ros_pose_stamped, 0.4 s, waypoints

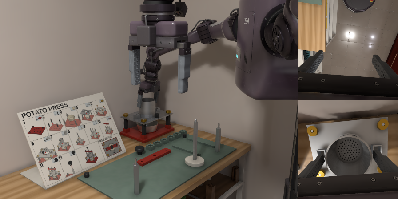R 434 -684 170, 15 -13 -98, -66 -75 0, 110. L 378 277 483, 0 0 -100, -78 62 0, 110. Base. Camera 377 899 615, 3 -97 -26, -100 -3 -1
right_pose: {position: {x: 0.4345, y: -0.6842, z: 0.1695}, orientation: {x: 0.930, y: -0.353, z: 0.096, w: 0.035}}
right_gripper: {position: 0.1100}
left_pose: {position: {x: 0.3777, y: 0.2769, z: 0.4825}, orientation: {x: -0.434, y: 0.901, z: 0.000, w: 0.000}}
left_gripper: {position: 0.1100}
base: {forward: 0.0000, left: 0.0000, turn_left: 0.000}

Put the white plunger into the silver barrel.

right_pose: {position: {x: 0.4328, y: -0.6445, z: 0.2196}, orientation: {x: 0.933, y: -0.346, z: 0.098, w: 0.031}}
right_gripper: {position: 0.0700}
left_pose: {position: {x: 0.3768, y: 0.2771, z: 0.4828}, orientation: {x: -0.434, y: 0.901, z: -0.001, w: 0.000}}
